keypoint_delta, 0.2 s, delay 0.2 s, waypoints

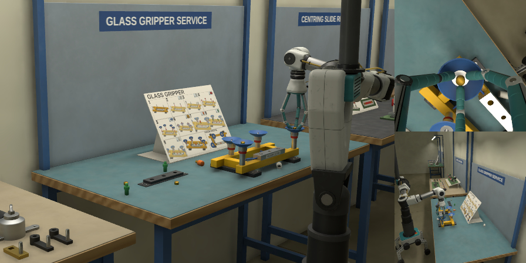R 412 484 2358, 0 100 1, -36 1 -93, 20, tips 0 -17 200, 14 9 199, -14 8 199. Base. Camera 618, 0 21 98, 100 -2 0

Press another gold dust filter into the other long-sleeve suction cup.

R500498500502500504499501495t500500500i500500500m500500500 B500500500
